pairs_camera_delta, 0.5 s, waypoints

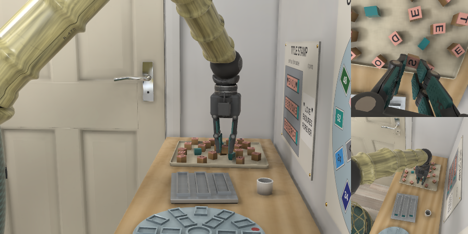R 142 80 1134, 1 98 20, 97 3 -23, 21. Camera 1150, -1 -98 -18

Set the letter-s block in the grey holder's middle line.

position x=-14 y=-21 z=-24 rotation rx=-0.1 ry=+29.4 rz=+6.0 grip=-4
